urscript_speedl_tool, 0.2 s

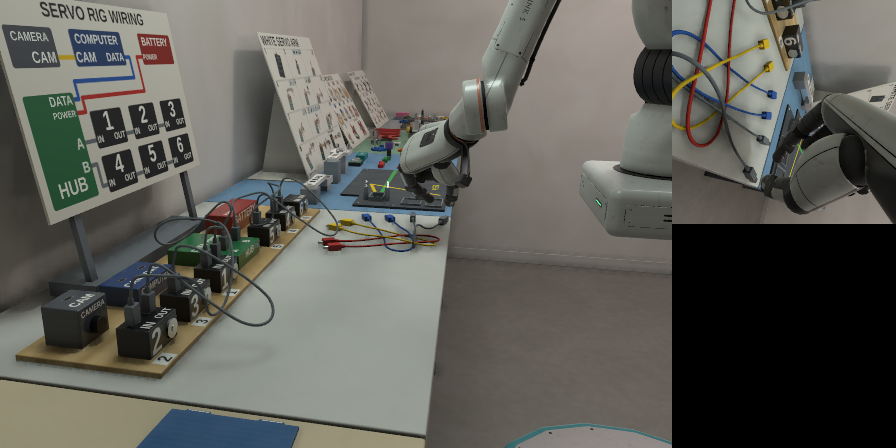R 213 272 1167, 37 70 61, -86 1 52, 4, tips 30 45 177, 30 88 178, 8 53 98, -14 52 85, -30 52 79. Base. Camera 344, 0 28 96, 100 -1 0

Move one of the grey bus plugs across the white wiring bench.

speedl(in_tool([-0.001, 0.000, 0.005, 0.00, -0.05, 0.02]), a=5)
rq_move(248)
set_thumb([0.000, 0.000, 0.000])
set_index([0.000, 0.000, 0.000])
set_middle([0.000, 0.000, 0.000])
set_ring([0.000, 0.000, 0.000])
set_little([0.000, 0.000, 0.000])
set_base([0.000, 0.000, 0.00])
